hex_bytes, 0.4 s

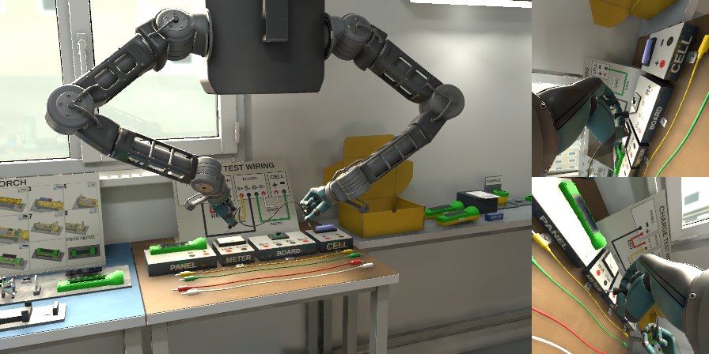R -97 399 1331, 53 83 18, -33 1 94, 0, tips 16 36 107, 20 57 107, 7 45 63, -10 43 56. L 107 408 1421, -69 72 8, 4 15 -99, 1, tips 17 -34 107, 20 -55 108, 6 -45 62, -10 -43 56. Base. Camera 543, 0 19 98, 100 2 0

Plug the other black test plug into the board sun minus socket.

636A2594F8065017EFFFF8087FD7F98008008008008008008008008006B867DA3D8794AC8C7FFF800800800800800800800800800800800800800800800
